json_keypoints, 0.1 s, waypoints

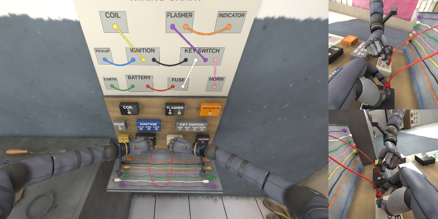R 589 -44 116, 63 43 -65, -15 89 43, 2, tips 14 35 124, 16 58 126, 7 45 65, -10 43 58, -21 41 52. L 592 70 116, 62 -42 -67, 13 89 -43, 2, tips 14 -35 124, 16 -58 125, 7 -45 65, -10 -43 58, -22 -41 52. Base. Head 0 39. Camera 135 -1 742, 78 -1 -62, -1 -100 0
{"right": {"points": [513.7, -95.3, 193.9, 590.7, -53.9, 111.0, 587.3, -34.5, 120.4], "thumb": [14.3, 34.7, 124.0], "index": [15.7, 58.2, 125.7], "middle": [6.8, 44.9, 64.6], "ring": [-10.4, 42.8, 57.5], "little": [-21.4, 40.8, 52.5]}, "left": {"points": [517.9, 120.2, 195.6, 593.6, 80.0, 110.9, 590.8, 60.7, 120.3], "thumb": [14.3, -34.7, 124.1], "index": [16.3, -58.1, 125.0], "middle": [6.7, -44.6, 64.8], "ring": [-9.8, -42.6, 57.5], "little": [-21.9, -41.3, 52.2]}, "base": [0.0, 0.0, 0.000], "head": [-0.008, 0.672]}

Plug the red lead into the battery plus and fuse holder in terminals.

{"right": {"points": [517.8, -96.0, 193.4, 594.6, -54.0, 110.7, 591.5, -35.8, 119.6], "thumb": [15.7, 40.9, 122.9], "index": [16.3, 52.9, 124.2], "middle": [6.6, 44.8, 64.0], "ring": [-10.7, 42.8, 56.7], "little": [-21.0, 40.8, 52.8]}, "left": {"points": [522.5, 120.8, 195.4, 598.1, 80.6, 110.6, 595.4, 61.8, 119.8], "thumb": [14.3, -40.8, 123.0], "index": [17.0, -52.9, 123.3], "middle": [6.6, -44.6, 63.5], "ring": [-9.9, -41.8, 58.3], "little": [-21.0, -41.4, 51.8]}, "base": [-0.1, 0.0, 0.000]}
